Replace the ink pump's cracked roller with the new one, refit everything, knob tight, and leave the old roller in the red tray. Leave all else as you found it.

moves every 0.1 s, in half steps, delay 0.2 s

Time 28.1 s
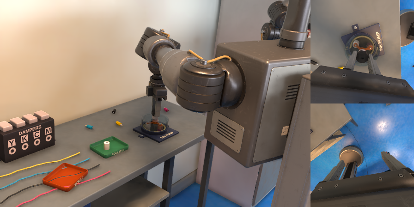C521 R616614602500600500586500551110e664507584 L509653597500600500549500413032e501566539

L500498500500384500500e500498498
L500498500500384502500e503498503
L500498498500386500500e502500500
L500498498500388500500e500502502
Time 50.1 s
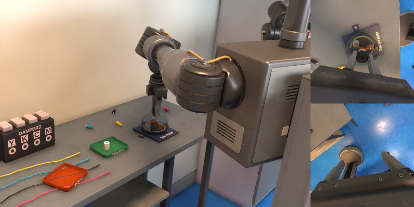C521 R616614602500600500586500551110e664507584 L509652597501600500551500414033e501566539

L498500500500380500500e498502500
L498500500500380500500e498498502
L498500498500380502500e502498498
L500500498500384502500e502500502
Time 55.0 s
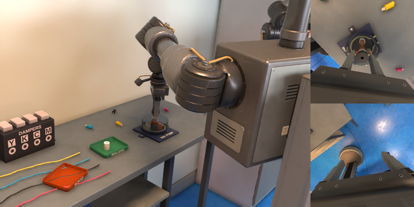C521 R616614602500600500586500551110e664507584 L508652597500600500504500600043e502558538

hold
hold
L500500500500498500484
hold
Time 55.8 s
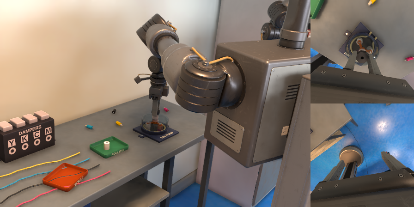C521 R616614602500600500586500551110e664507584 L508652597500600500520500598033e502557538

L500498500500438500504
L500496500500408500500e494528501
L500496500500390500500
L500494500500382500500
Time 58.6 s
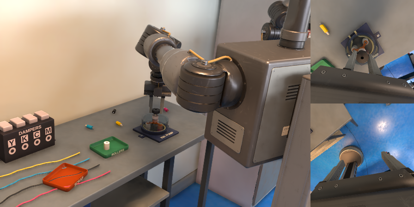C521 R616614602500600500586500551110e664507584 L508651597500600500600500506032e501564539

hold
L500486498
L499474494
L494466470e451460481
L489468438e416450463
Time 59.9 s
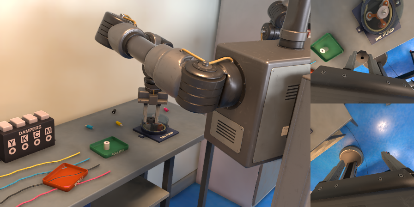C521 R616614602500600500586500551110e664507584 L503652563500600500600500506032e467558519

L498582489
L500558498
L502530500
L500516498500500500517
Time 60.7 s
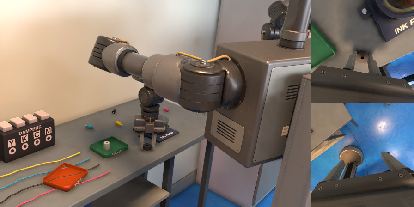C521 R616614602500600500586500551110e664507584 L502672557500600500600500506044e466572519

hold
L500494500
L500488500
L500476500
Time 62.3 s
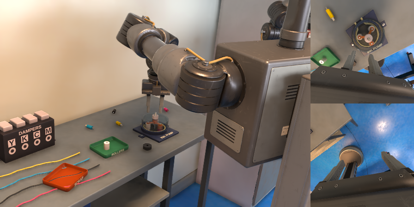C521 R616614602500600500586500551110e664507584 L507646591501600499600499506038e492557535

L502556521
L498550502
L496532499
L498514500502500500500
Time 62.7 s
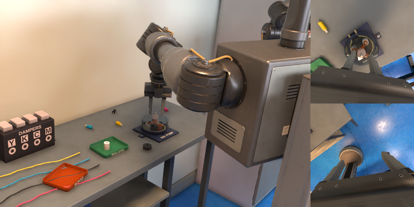C521 R616614602500600500586500551110e664507584 L509655597500600499600500506038e502565539

hold
hold
L500500500500500500481
hold
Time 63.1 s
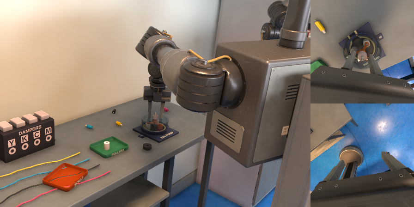C521 R616614602500600500586500551110e664507584 L509657597500600500600500506038e502567539

hold
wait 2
L500500498500500500494
hold
L500500500
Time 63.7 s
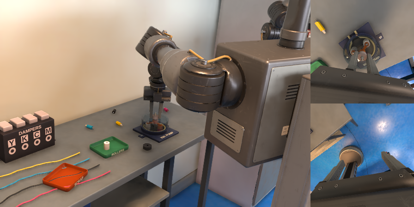C521 R616614602500600500586500551110e664507584 L509657597500600500600500506025e502567539

hold
hold
L500486500
L500470500500498500500
L500450500
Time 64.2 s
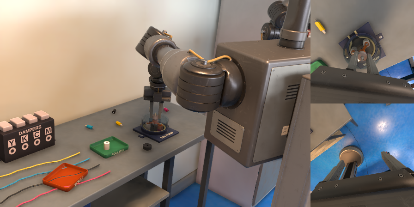C521 R616614602500600500586500551110e664507584 L509657597500600500600500506025e502566539

L497438497500496500500
L483422492500496500500
L465420484500494500500
L433442469500494500500
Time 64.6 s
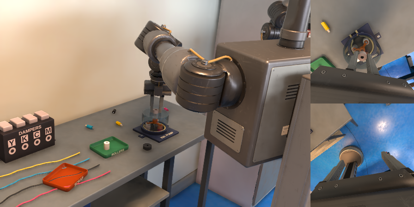C521 R616614602500600500586500551110e664507584 L508647597500600500600500508025e499558538

L405474457498494500500e421470460
L388494451498494498500e414482454
L386500450500494498500e415490450
L390502451500494500500e423494450
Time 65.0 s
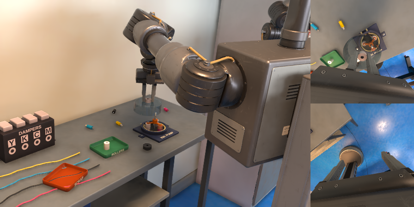C521 R616614602500600500586500551110e664507584 L494637591500600500599500512025e484551530

L390502451500494502500
L390502451500494502500
L388502451500494500500
L388504451500494500500
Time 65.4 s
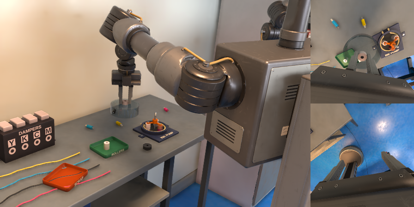C521 R616614602500600500586500551110e664507584 L472637581500600500599500516025e470551520

L391512454500494500500
L401536456
L414560463500496502500
L442586475e487554495
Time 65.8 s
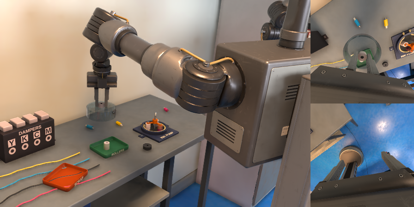C521 R616614602500600500586500551110e664507584 L449639571501600500598499520025e461553513

L468598487e497560503
L489586495e505556507
L498562500e505542507
L502532502
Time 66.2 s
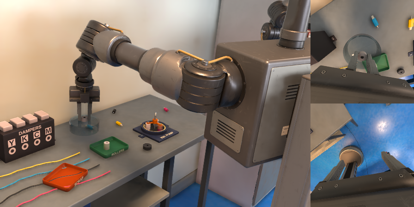C521 R616614602500600500586500551110e664507584 L439656567500600500598500521025e460565513

L502518498500500500517
hold
hold
hold
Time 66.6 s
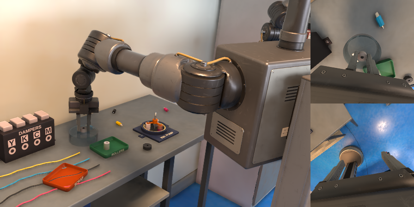C521 R616614602500600500586500551110e664507583 L439663567500600500598500521036e460568513

hold
hold
L500494500
L500488500
L500478500
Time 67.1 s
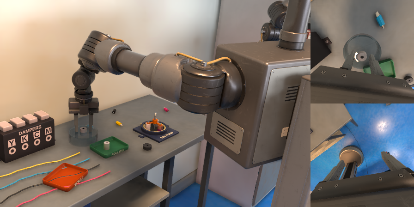C521 R616614602500600500586500551110e664507583 L439663567500600500598500521042e460568513

L504464501500500500491
L517442508
L537426516
L565440529
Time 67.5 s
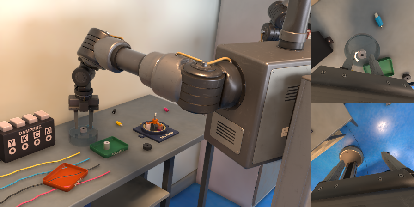C521 R616614602500600500586500551110e664507583 L439657567500600500598500521041e460563512

L590466538
L605488544
L606494548500498498500e541492538
L607496546
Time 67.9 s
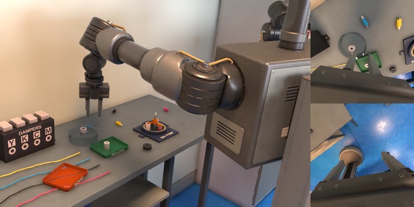C521 R616614602500600500586500551110e664507583 L453647573500600500598500521033e464558516

L607494546
L607496544500500500500
L607496546
L607496546
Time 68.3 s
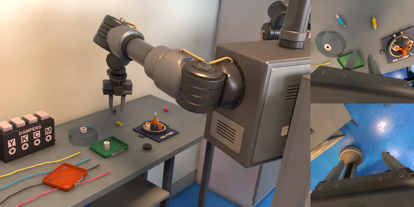C521 R616614602500600500586500551110e664507584 L474646582500600500597500522033e475557525

L607496546e578500544
L603496545
L597502542500500500496
L573526530
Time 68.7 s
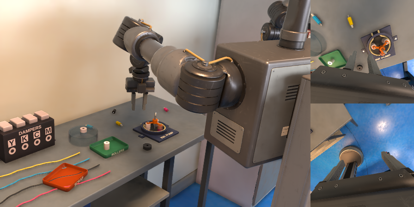C521 R616614602500600500586500551110e664508583 L496646591500600500597500522033e490558534

L541554517
L513568507
L502566502
L498548500
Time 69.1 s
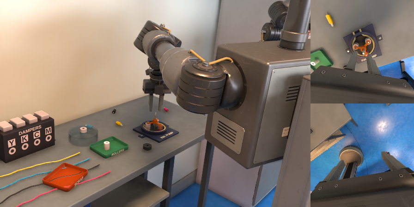C521 R617614602500600500586500551110e664507583 L509652597500600500597500522029e502566539

L500528500
L500510500
hold
hold
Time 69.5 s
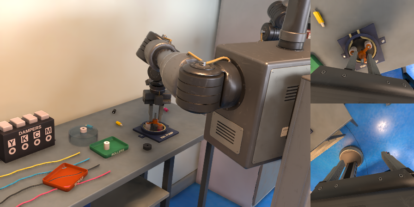C521 R616614602500600500586500551110e664507583 L509661597500600500597500522029e503571539

L498500500500500500485
hold
hold
hold
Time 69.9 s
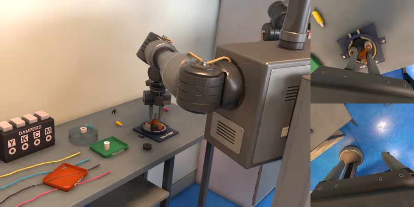C521 R616614602500600500586500551110e664507583 L508661597500600500597500522020e503571539

hold
hold
L500490500
L500480500
L500462500
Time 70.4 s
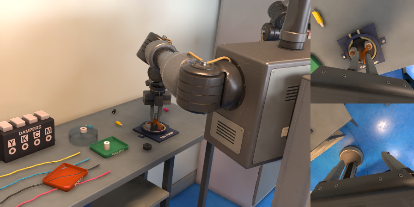C521 R616614602500600500586500551110e664507583 L509660597500600500597500522020e503571539

L500450498
L498442500
L497444495e487454495
L478452481
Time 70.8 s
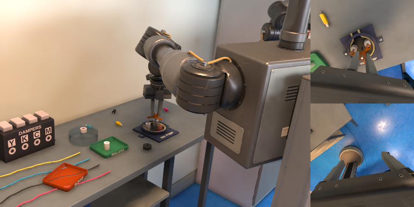C521 R616614602500600500586500551110e664507583 L508652597500600500597500522020e501565539

L453462463
L428482445
L416498436
L411516431
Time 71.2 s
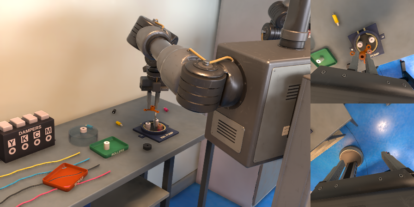C521 R616614602500600500586500551110e664507584 L501644591500600500597500522020e489557533

L416530434e412506444
L429554443
L444574457
L467592474500500500500
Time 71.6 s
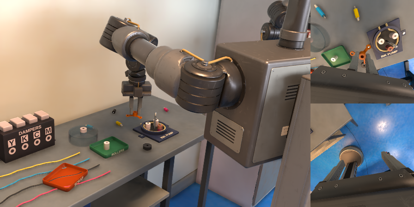C521 R616614602500600500586500551110e664507584 L483652577500600500597500522020e471559523

L482592488
L495576497
L500550500
L502526500
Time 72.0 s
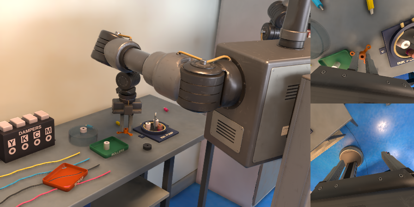C521 R616614602500600500586500551110e664507584 L479667575500600500597500522020e469570521

L502512500500500500513
L500504500
hold
L500500500
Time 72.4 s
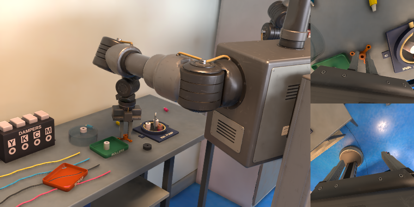C521 R616614602500600500586500551110e664507584 L479671575500600500597500522028e469573522

hold
hold
L500494498
L500488500
L500478500
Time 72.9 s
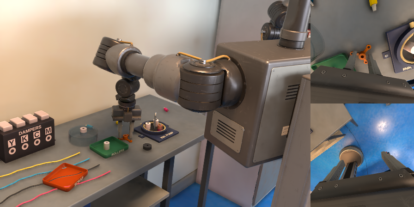C521 R616614602500600500586500551110e664507584 L479671575500600500597500522033e469573521

L502464500e496470499
L508432502e492448498
L517406508502500500503e500432498
L540402521e516436510
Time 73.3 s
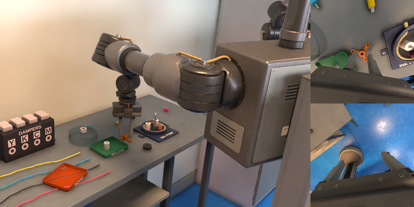C521 R616614602500600500586500551110e664507584 L480663575500600500597500522033e468567521

L566418533
L591446545
L603468553498498500500
L611492555
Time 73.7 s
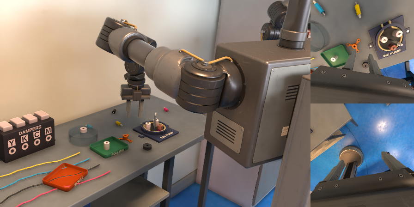C521 R616614602500600500586500551110e664507584 L491647581500600501597500522036e475557525

L605504552
L580532538
L548558523
L520568511e530544515
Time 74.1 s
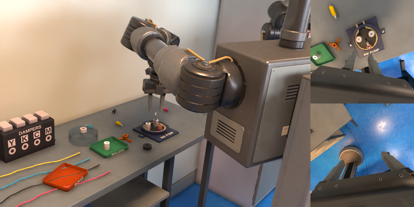C521 R616614602500600500586500551110e664507584 L512647591500600500597500523036e493560535

L505556505e517532506
L500534502
L500518498
L500506498
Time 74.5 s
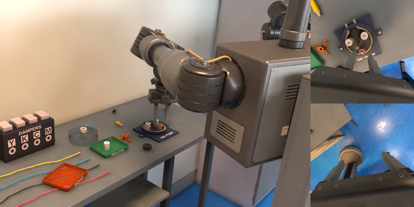C521 R616614602500600500586500551110e664507584 L514659592500600500597500523036e498567538

hold
hold
hold
L500508500500500500496
L500516498
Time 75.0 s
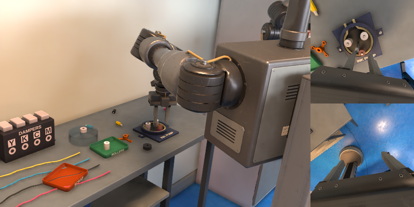C521 R616614602500600500586500551110e664507584 L514660592500600500597500523036e498568537

L500524498
L500526500
L500522500
L500514500
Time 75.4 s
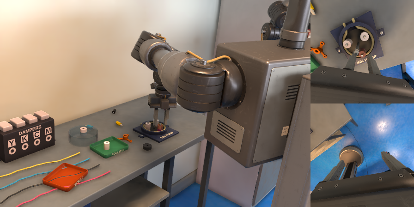C521 R616614602500600500586500551110e664507584 L514664592500600500597500523032e498571538

L500506500
hold
hold
L500500500500500500484
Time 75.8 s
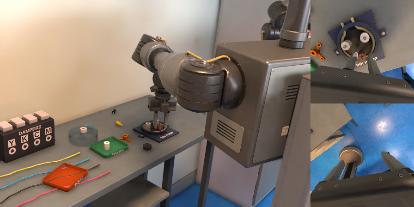C521 R616614602500600500586500551110e664507584 L514666592500600500597500523032e499572538

hold
hold
hold
hold
L500500498500500500494
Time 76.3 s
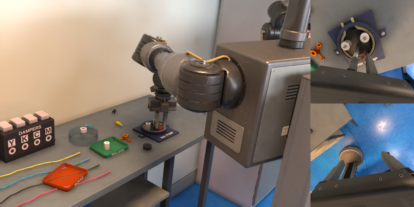C521 R616614602500600500586500551110e664507584 L514666592500600500597500523021e499572538

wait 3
L500486500
L500470500
L500450500
L497440495
L482436478
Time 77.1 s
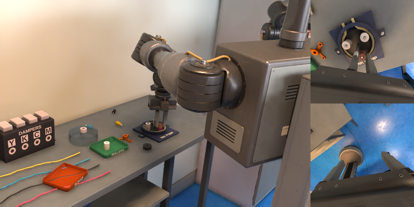C521 R616614602500600500586500551110e664507584 L514662592500600500597500523021e498569537

L465444455e429448468
L444464430
L431488411
L425502404
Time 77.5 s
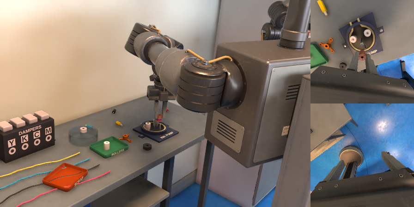C521 R616614602500600500586500551110e664507584 L510650587500600500597500523021e485560532

L423504403
L425504404
L427504404e416496418
L425504404e423490413
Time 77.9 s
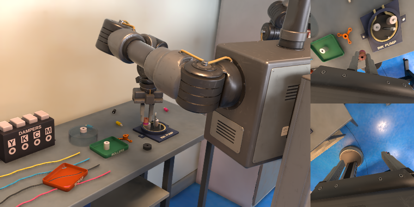C521 R616614602500600500586500551110e664507584 L495650568500600501597500523021e464559517

L425504404
L425504402
L425504402
L425504404
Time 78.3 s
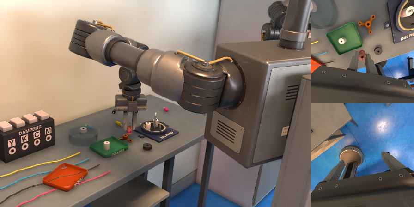C521 R616614602500600500586500551110e664507584 L480651549500600500597500523021e449558498

L425504404e453498396
L425504406e460494393
L427504406
L427504404
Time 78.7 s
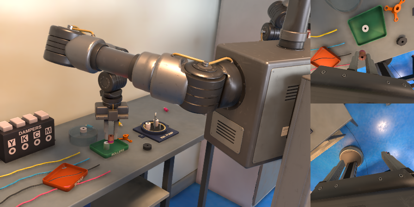C521 R616614602500600500586500551110e664507584 L465652529500600500597500523021e439558477

L425502404
L425506406
L428516408
L440542421
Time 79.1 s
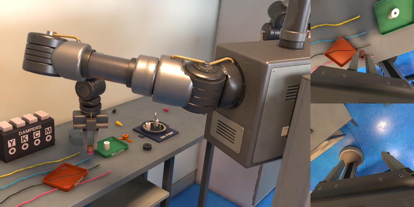C521 R616614602500600500586500551110e664507584 L450653510501600500597499523021e435560454

L456566441e499530449
L475568466e500524482
L488554487
L498534500
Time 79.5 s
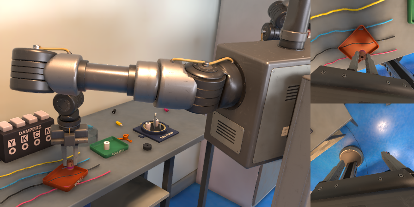C521 R616614602500600500586500551110e664507584 L439662496501600500597500523021e434566442

L502518502502500500516
hold
L500500498500500500500
hold
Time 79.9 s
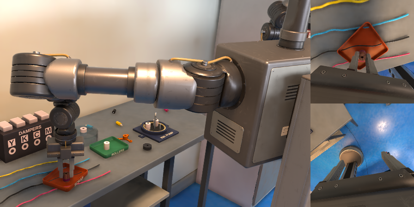C521 R616614602500600500586500551110e664507584 L439668495500600500597500523021e434567443

hold
hold
hold
hold
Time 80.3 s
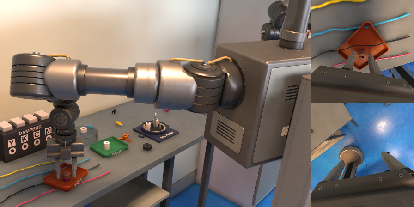C521 R616614602500600500586500551110e664507584 L439668495500600500597500523037e434567443

L500496500
L500490500
L500478500
L503466505500500500506
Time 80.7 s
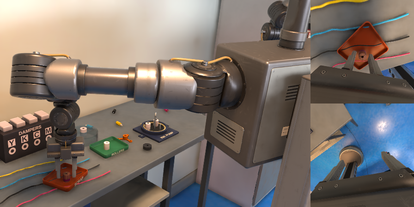C521 R616614602500600500586500551110e664507584 L439667495500600500597500523037e434567443

L511452523
L520446547
L533462575
L541484593e503482597
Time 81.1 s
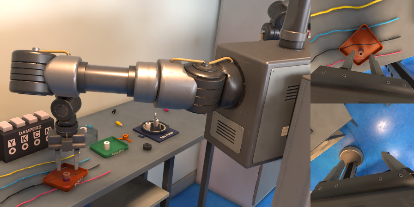C521 R616614602500600500586500551110e664507584 L441658501500600501597500523043e434564445

L545498602
L545500602
L546500600
L546498600
